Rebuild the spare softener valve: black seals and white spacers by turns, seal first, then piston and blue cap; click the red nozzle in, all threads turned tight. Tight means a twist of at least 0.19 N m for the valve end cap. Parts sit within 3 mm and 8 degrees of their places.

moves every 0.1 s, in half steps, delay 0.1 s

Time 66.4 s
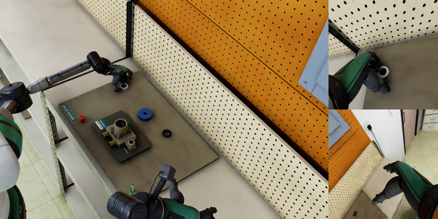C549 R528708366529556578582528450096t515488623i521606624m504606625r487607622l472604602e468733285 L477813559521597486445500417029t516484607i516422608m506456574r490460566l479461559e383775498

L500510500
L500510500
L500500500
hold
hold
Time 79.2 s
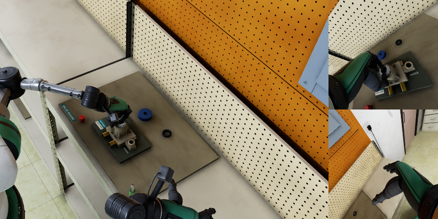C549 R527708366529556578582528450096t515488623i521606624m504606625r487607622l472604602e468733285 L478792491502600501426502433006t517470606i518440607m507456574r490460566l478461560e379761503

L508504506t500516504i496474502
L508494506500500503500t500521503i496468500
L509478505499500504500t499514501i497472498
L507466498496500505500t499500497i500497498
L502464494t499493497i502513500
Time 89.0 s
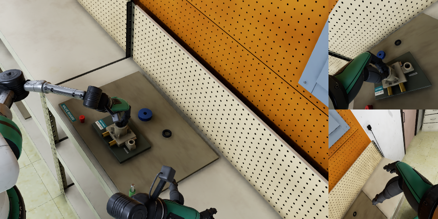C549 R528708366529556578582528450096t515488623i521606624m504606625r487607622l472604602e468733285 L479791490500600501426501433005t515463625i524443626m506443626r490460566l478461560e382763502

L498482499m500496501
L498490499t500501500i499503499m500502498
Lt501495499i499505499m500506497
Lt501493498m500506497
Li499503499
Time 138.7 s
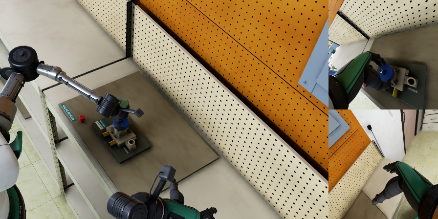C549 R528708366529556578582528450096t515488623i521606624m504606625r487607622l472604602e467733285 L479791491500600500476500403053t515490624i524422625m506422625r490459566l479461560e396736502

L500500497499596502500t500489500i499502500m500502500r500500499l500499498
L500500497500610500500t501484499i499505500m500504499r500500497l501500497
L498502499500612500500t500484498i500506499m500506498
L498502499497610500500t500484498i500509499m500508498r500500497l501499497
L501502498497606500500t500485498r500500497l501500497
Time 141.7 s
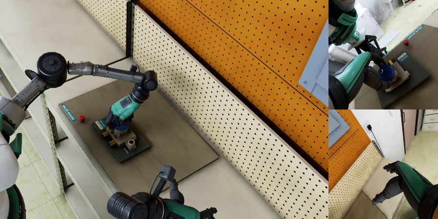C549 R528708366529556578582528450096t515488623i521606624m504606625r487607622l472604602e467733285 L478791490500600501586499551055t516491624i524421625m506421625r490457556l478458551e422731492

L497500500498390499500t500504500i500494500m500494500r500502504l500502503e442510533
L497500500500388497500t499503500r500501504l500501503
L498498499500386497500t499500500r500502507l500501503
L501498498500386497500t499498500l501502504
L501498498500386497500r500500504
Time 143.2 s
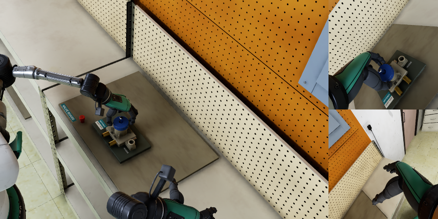C549 R528708366529556578582528450096t515488623i521606624m504606625r487607622l472604602e467733285 L478791491500600500405500468063t515492624i524415625m506415625r490460566l478461559e372748503

L500498500501388498500
L500498500501386498500
L499498502501386498500
L499500502502410501500
Re501500498 L500500500503454503500e550458486
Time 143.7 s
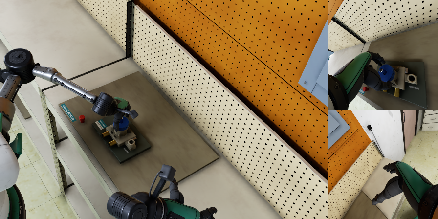C549 R528708366529556578582528450096t515488623i521606624m504606625r487607622l472604602e467733285 L478791491502600500475500403063t515492624i524415625m506415625r490460566l478461559e392740503

hold
L497496500
L496502499499500502500
L500500500499500502500t500495500i500505500m500505500
L500502500497502503500
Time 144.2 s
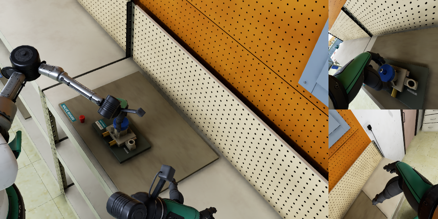C549 R528708366529556578582528450096t515488623i521606624m504606625r487607622l472604602e467733285 L478791491501600501487501401062t515492624i524415625m506415625r490460566l478461559e398735502

L500502500497506503500t500495500i500505500m500505500
Lt500501500i500505500m500505500
L497500500500512500500i500505500m500505500
L497500500500526500500t499500500i499500500m501500500
L498500499499552502500t500492500i499502500m500501500r500500499
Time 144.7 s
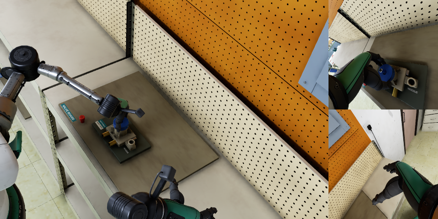C549 R528708366529556578582528450096t515488623i521606624m504606625r487607622l472604602e467733285 L478791491499600500479500402054t516491624i524421626m506422626r490460566l478461559e397735502

L500500497497582500500t500487499i499505499m500504499r500500497l501499498
L500500497497604500500t500484498i500508499m500507498
L500500497498612499500t500487499m500508498r500500497l501499497
L500500497498612499500t501487499i500510499m500509498r500500497e426546496
L500500497497608500500r500500497l500500498
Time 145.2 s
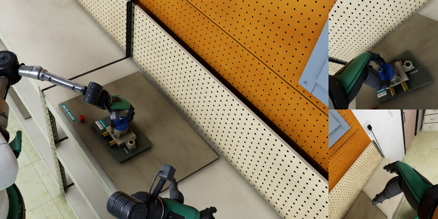C549 R528708367529556578582528450096t515488623i521606624m504606625r487607622l472604602e467733285 L478791491499600499415498447051t515487624i524420625m506421625r490460563l479460557e379744504

L499500494497604500500r500500497l500500498
L498500493497604500500i499510499r500500497l500500498
L495502493497606500500
L495502493497606500500t502486498r500499497l500499498
L495502493496608502500e560470505
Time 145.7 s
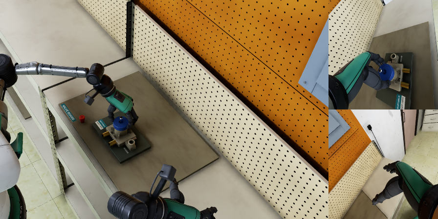C549 R528708366529556578582528450096t515488623i521606624m504606625r487607622l472604602e468733285 L479791491499600500407499537051t514487624i523421625m506421625r490460559l479460554e374748503

L495500493496612502500
L494500495496614502500t504486499r500499499l500499498
L494500495496614502500
L494500495497616503500
L493500496497616503500t505485498r499499499
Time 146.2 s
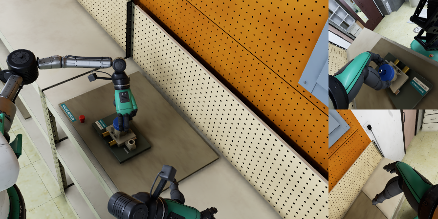C549 R529708366529556578582528449096t515488623i521606624m504606625r487607622l472604602e467733285 L479791491500600500480500598051t513488624i523422625m506422625r490459557l478458551e394741503

L493500496497614503500
L493500499497614503500
L493500499499610504500
L494498501499584504500
L494498501499556504500
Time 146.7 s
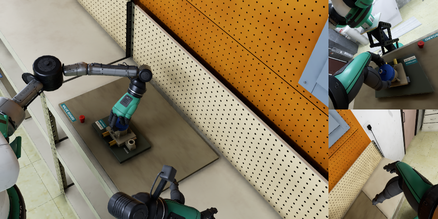C549 R529708366529556578582528450096t515488623i521606624m504606625r487607622l472604602e468733285 L478792490501600499571500570051t516489624i523423625m506423625r490458556l478458551e417739496

L493498502502542504500t501483499i500507499m500505499r500499500
Re501500498 L494498501502538504500e520460482
L496498502500538503500
L496498502500534503500
L496500502500522503500
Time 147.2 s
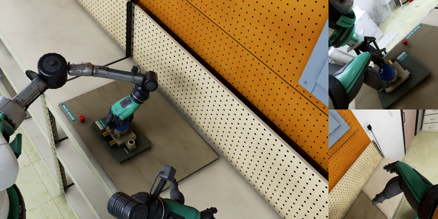C549 R528708366529556578582528450096t515488623i521606624m504606625r487607622l472604602e467733285 L478791490501600499592500540051t515489625i523423625m505423625r490457556l478458551e422733492

hold
hold
L496500502502498504500t502488499i499505499m500504499
L496500502503494505500t501496500i500502500m500501500
L495498503502482504500t500501500i500499500m500499500
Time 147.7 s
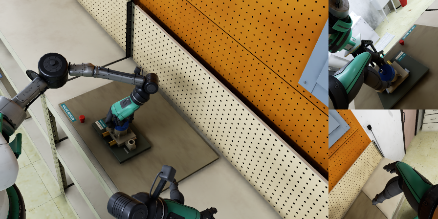C549 R528708366529556578582528450096t515488623i521606624m504606625r487607622l472604602e468733285 L478792490500600499594500534051t515489625i523422625m505423625r490457556l478458551e423732491

L495498503503464503500i500499500m500499500e492500504
L496500502502432501500t501501500i500498500m500498500
L497500500502402501500t502501500i500497500m500497500e461508522
L498498499503388500500t502503500i500493500m500494500r500501501l500501501
L498498496503386500500t501503500m500494500r500502504
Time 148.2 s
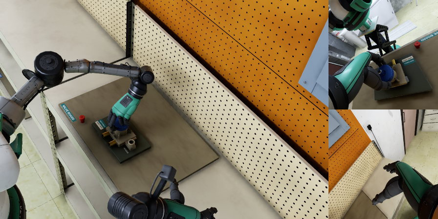C549 R528708366529556578582528450096t515488623i521606624m504606625r487607622l472604602e468733285 L478792491499600501562500578057t515492624i523420625m505420625r490457556l478458551e419733494

L500496497501386498500t500501500i500496500m501496500r500501504l501502505
L498496499501384498500t500498500r500501507l501501504
L498496499501384498500l501501506
L501498498501384498500r500501505
L501498498501384498500r500500502l500501503
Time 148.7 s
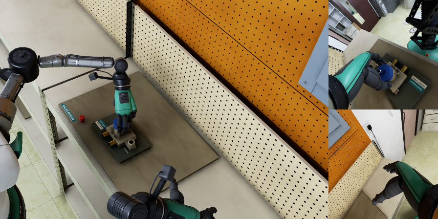C549 R528708366529556578582528450096t515488623i521606624m504606625r487607622l472604602e468733285 L478792491499600501466498594062t515492624i523415625m506415625r490459564l479460557e395738503

L501498498501386498500r500500502l500500502
L501496498501388498500r500500501
L501498498503392497500
L502498501503396497500
L502498501503396497500
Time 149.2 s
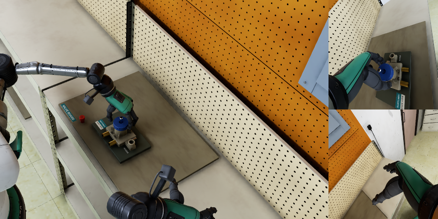C549 R528708366529556578582528450096t515488623i521606624m504606625r487607622l472604602e468733285 L478791491498600501403498523062t515492624i523415625m506415625r490460566l478461560e374747503

L502498501503394497500
L502498501503392497500
L500500503501390498500
L500498503503388500500
L499498502503386500500
